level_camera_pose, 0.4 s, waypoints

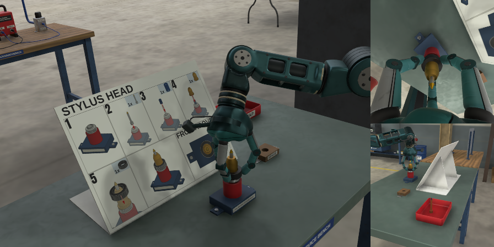R 68 500 784, 0 100 0, 46 0 89, 38, tips 0 -28 152, 23 13 151, -24 14 152. Camera 1448, -3 43 90, 100 8 0
R517625446500600500546500589038t500500500i500500500m500500500

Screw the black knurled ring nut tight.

R517625446500600500596500527037t500499500i501501500m499501501
